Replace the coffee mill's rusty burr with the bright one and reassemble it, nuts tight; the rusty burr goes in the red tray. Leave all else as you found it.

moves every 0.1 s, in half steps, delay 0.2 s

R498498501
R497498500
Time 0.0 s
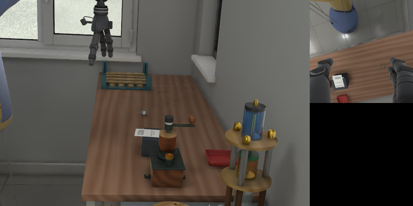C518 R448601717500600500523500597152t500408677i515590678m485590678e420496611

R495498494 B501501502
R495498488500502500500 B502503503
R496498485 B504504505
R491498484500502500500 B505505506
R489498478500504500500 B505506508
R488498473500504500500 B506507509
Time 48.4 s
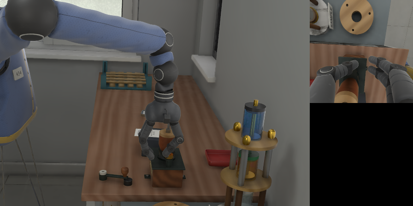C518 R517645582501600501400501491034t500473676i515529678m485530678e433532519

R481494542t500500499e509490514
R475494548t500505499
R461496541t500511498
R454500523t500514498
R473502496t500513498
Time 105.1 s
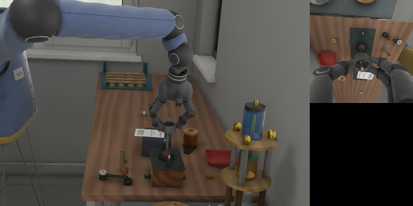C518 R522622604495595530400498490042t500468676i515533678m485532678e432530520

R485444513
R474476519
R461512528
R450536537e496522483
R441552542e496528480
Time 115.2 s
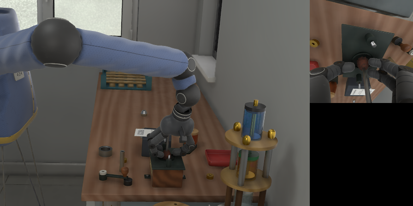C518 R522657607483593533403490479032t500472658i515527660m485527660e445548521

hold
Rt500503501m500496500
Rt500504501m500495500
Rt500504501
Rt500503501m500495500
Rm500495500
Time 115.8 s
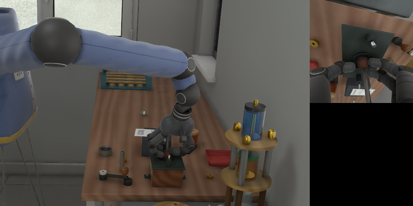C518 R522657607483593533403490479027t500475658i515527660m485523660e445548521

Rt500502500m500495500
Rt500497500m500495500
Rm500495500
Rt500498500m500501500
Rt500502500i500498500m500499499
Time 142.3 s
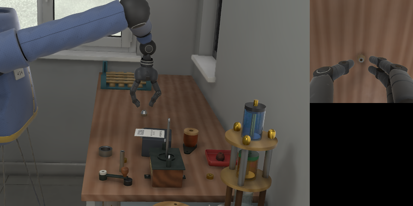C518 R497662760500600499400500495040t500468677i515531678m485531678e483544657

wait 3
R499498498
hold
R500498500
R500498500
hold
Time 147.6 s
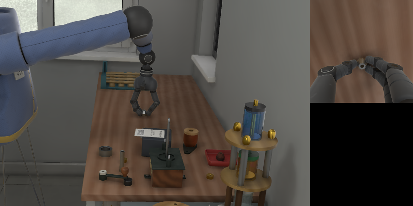C518 R498672760500600500403500523021t500477676i515520678m485521678e486553657

R508452438500496500500e490436448
R513458416498494501500e492436428
R514460405500494503500e499456412
R515462403501494502500e501470405
R515462403500494500500e498472408
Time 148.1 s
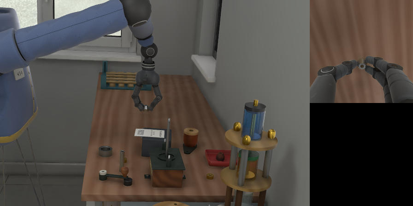C518 R500660741500600500402500518021t500477676i515520678m485521678e485538640

R512462403498496501500e493472411
R514460405498496501500
R514462405498494501500
R514462405498494501500
R513462407498494501500e477474417
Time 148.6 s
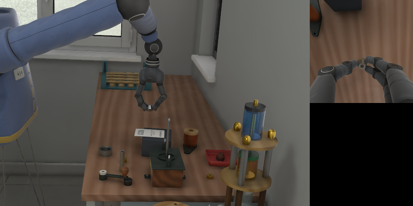C518 R505650714500600500401500513021t500477676i515520678m485521678e482530613

R513462407498494501500e474472420
R513460407497494500500e472476421
R514460405497494500500e471480420
R514460405498494501500e466482419
R513460407e464482423
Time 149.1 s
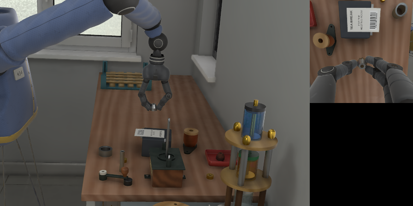C518 R509640687500600500400500507021t500477676i515520678m485521678e474523588

R513462407498496501500e462482427
R515462406497494500500e453466435
R514460405499494498500e443454446
R512458406500494500500e447466443
R512460406498494501500e454482442
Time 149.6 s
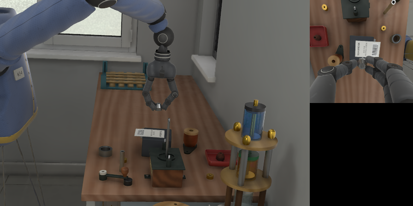C518 R513630660500600500400500502021t500477676i515520678m485521678e461514568

R515462406497494500500e458490444
R515462406497494500500e458490447
R513460407500494500500e456492448
R512460406500496500500e459494451
R513460407497496500500e461494457
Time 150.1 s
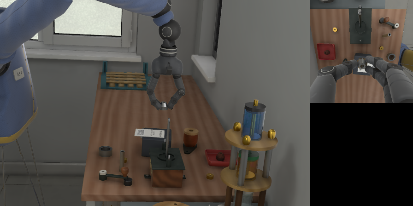C518 R518620633500600500400500496021t500477676i515520678m485521678e447510552

R511464414497494500500e466496466
R510478431e475500474
R507490449497496500500
R504506473
R501516492
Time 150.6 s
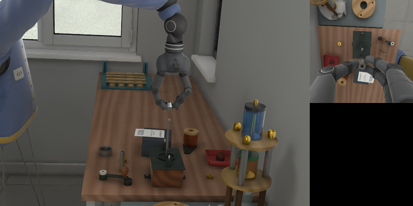C518 R521613611500600500400500491021t500477676i515520678m485521678e438509542

R498512501
R497500503
hold
hold
hold
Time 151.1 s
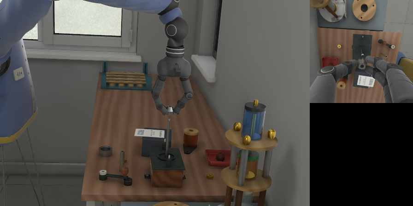C518 R521616609500600499400500491021t500477676i515520678m485521678e438510541

hold
R498498504500498500500
R498496504
R498496504
hold
hold
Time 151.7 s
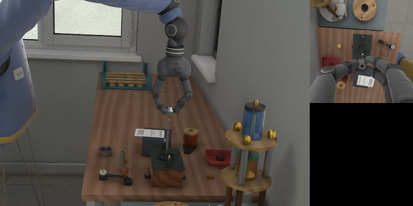C518 R521616610500600499400500490021t500477676i515520678m485521678e439510541

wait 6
R496498493502500499500
R497500481
R498504479502502499500
R499506483500502497500
R498510491
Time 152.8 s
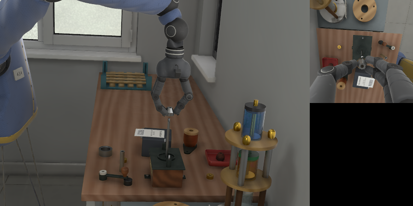C518 R521617606501600500400501491021t500477676i515520678m485521678e437512538

R496510498
R497506503
hold
hold
hold
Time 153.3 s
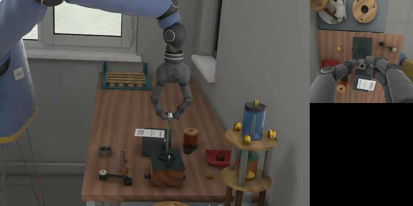C518 R521619605502600500400502491021t500477676i515520678m485521678e437513536

hold
R498508501
R498520501e506510495
R498536501503500500500e508520491
R498546501507498502500
R499552498514498507500
R499552498521500509500
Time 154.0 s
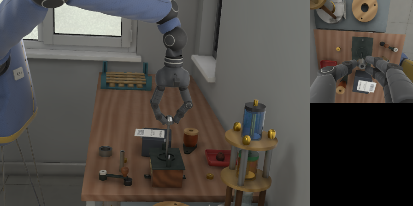C518 R521626605501600502400501491021t500477676i515520678m485521678e438518535

R499560496527500511500
R499564496529498512500
R500558497526498509500
R499548498522500508500e506580461
R497536500514500507500t500513496i500486495m500491497
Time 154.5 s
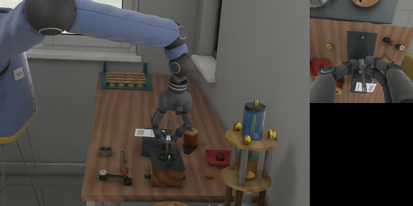C518 R522643604491597523401493489019t500478676i515520678m485519677e440535524

R494532500507500502500t500508498m500495499
R494524502t500508498i500496500m500495499
R494524502t500509497m500495499
R494522502
Rt500509497i500499502m500494498
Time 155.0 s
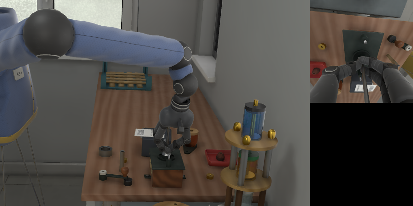C518 R522650604488594532401492488000t500491672i515503671m485508674e440543520

R493522504500500503500
hold
R493520504t500507497m500496498
R493508504t500502499i500499500m500498499
R493496504t500499500i500501500m500501500
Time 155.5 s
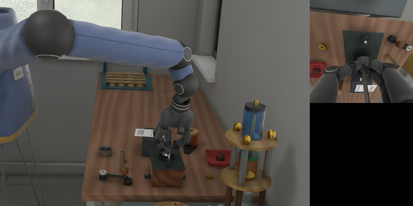C518 R522650604488594532401491488000t500491672i515503671m485508674e441544520

R493494504t500498500i500502500m500502500
Rt500497500i500504500m500503500
Rt500496500i500506501m500504500
R495494504t500483503i500521505m500517502
R498486504t500470503i500537507m500525503
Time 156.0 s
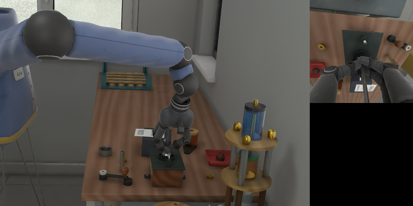C518 R522649604487594532401491488000t500487672i515505670m485511675e440543520

R498474504t500472503i500542506m500525503
R497450505t500484502i500522503m500517502
R491434511499500498500i500506501
R478440527m500504500e486474502
R465460545500500497500e489484499
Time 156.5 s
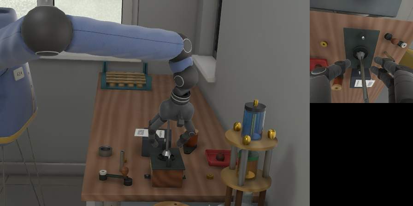C518 R521640605488594531401491488061t500458676i515544678m485539678e438539520

R452492561500500497500e495498497
R441518573499500498500e505514496
R434532577499502498500e509522495
R429536574500502497500e507522496
R422536569e505522493
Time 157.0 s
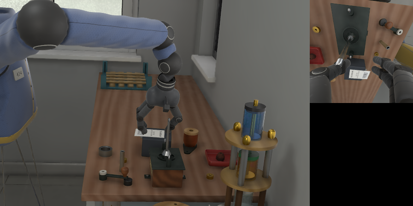C518 R507639621491595530401494489061t500458677i515541678m485541678e438538520

R417538563502500499500
R413536555500500497500
R408536546e499522490
R405536539502500499500e497520490
R408536536502500499500e501520492
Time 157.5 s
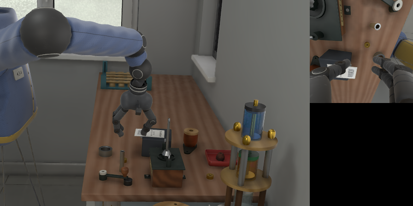C518 R484650637493595530401496490061t500458677i515541678m485541678e439543519

R418538530e506522495
R434538524500500500500
R462532514
R484526506500500500500
R494514502
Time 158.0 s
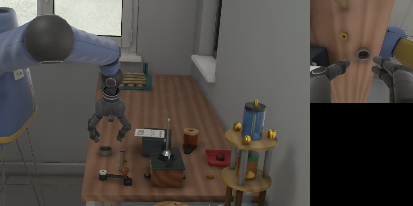C518 R465661644495595530401498490061t500458677i515541678m485541678e442547519

hold
hold
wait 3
R498506501
R500516500
R500528500
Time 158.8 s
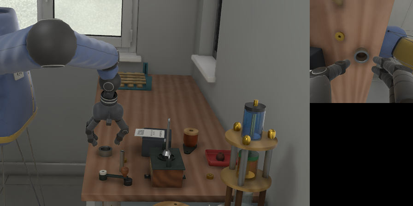C518 R465663644495595530401498490061t500458677i515541678m485541678e443549519

R500532500
R500526500e504516499
R500518503
R500506503
R498500501
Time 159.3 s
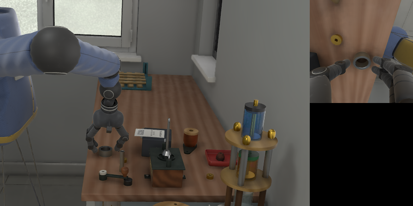C518 R465671644494595530401497490061t500458677i515541678m485541678e445553520

hold
hold
Rt500509500i500492500m500492500
Rt500512500i500488500m500488500
Rt500512500i500488500m500488500
Rt500503500i500493500m500493500
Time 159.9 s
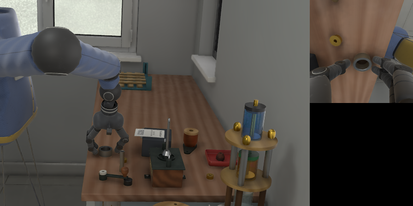C518 R466672644495595530401497490049t500464677i515536678m485535678e445553520

R498498501t500508497i500495498m500495498
Rt500518494i500489496m500488496
Rt500526490i500484494m500483494
Rt500524492
Rt500525492i500482495m500481495
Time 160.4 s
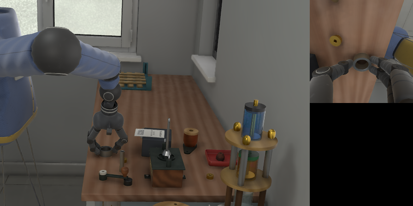C518 R466672644495595530401497490042t500467676i515532678m485533678e445553520

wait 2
R498486501
R500474500
R509456495
R521442488e469474485
R539434475e462472480
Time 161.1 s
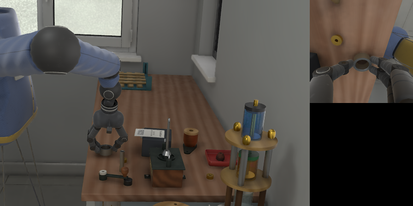C518 R466668644495595530401497490042t500468676i515533678m485533678e443551519

R553432463e459478477
R560432457e462480480
R562432458e469480485
R560430460e473476489
R560432460e479478494
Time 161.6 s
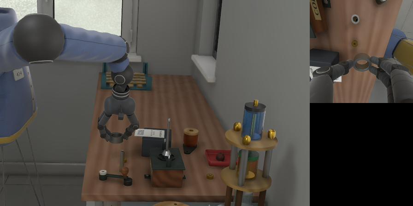C518 R479650634495595530401497490042t500468676i515533678m485533678e433544514

R561432461e485480497
R562432458e486476502
R562432458e491476505
R560432460e494474508
R560432460e498470513
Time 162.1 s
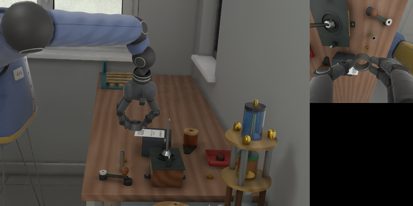C518 R497632622494595530401497490042t500468676i515533678m485533678e429537514

R560432460e500470516
R559432461e504470520
R556436463e508472522
R548454467e508478519
R537480476499500498500e509488514
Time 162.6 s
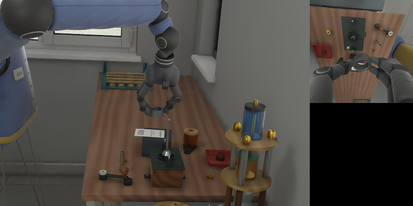C518 R514614610494595530401497490042t500468676i515533678m485533678e429528519

R524512485
R512542492
R503570497
R497588500
R497596503e515550484
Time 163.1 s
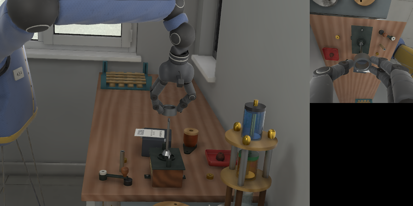C518 R522617605495595530401498490042t500468676i515533678m485533678e433531520

R497594503e514542488
R497584503
R496572501
R496550501
R498528501
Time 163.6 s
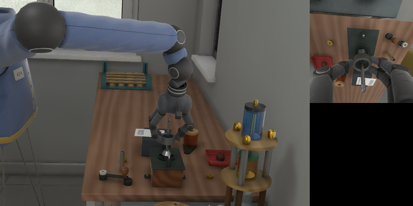C518 R522643605494595530401497490042t500468676i515533678m485533678e437542517

R498510501
hold
hold
hold
hold
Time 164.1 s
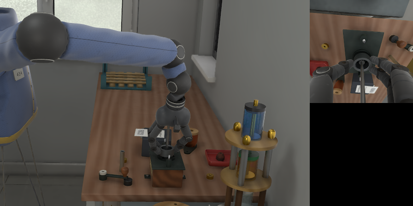C518 R521649604495595530401498490042t500468676i515533678m485533678e437545516

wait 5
R500504503
R500510503
R500512500
R498512501
hold
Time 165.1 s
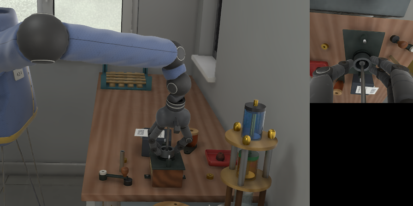C518 R522651605495595530401498490042t500468676i515533678m485533678e438546517

Rt500523492i500481495m500480494
R498498501
hold
R498500501t500518495i500486497m500485496
R498498501t500506498i500495499m500495499
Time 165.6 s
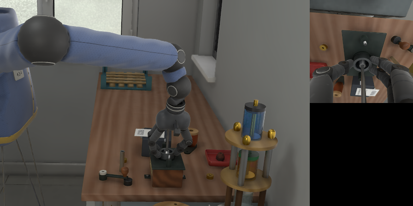C518 R522652604495595530401498490042t500468676i515533678m485533678e438546516

Rt500499500i500501500m500501500
Rt500498500i500502500m500502500
Rt500497500i500503500m500503500
Rt500497500i500504500m500504500
R497496503t500495500i500504500m500504500
R497490503i500502500m500502500e500494503
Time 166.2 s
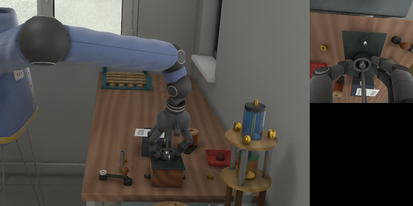C518 R522653604495595530401498490048t500465676i515535678m485536678e438547516

R498482501i500501500
R500468503
R500458503
R497462503
R497474503
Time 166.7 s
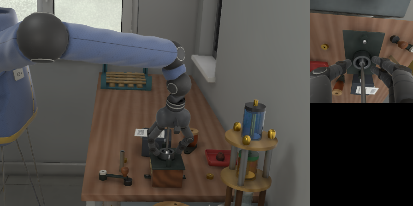C518 R522648604495595530401498490055t500460676i515538678m485538678e437543517

hold
hold
hold
R498496501
hold
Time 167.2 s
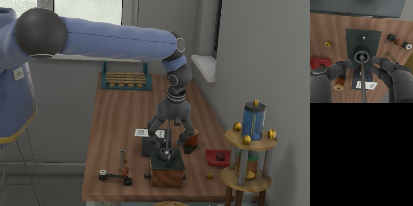C518 R522644604495595530401498490055t500460676i515538678m485538678e436542517

hold
R492494512498504501500t500508500i500492500m500492500
R482490525496506501500t500512500i500489500m500488500
R469482544494510502500t500512500i500489500m500488500
R458476562493516504500t500503499i500497499m500497499e509480516
R443470569490520503500t500515495i500488497m500488497
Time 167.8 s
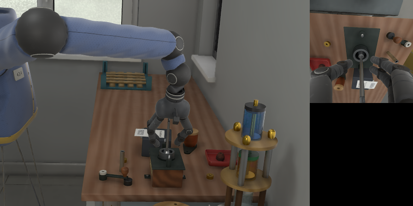C518 R519643608495596528400497494039t500469676i515531678m485530678e437541518

R432466565488522505500t500502500i500499500m500498500
R422466538488524505500t500514496i500489498m500488497
R419466503487526506500t500495503i500502502m500502502e473476489
R417472473488526505500t500505499i500495499m500495499e458482478
R423484458488524505500t500493503i500504502m500505502
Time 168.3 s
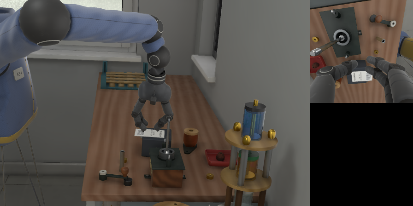C518 R502635621497598519401494515017t500481674i515521676m485520676e435533520

R438512458485526504500m500504501
R454538468485528504500
R473558484487528503500
R488566495486524502500e529516509
R494552500490518501500t500499500e528510518
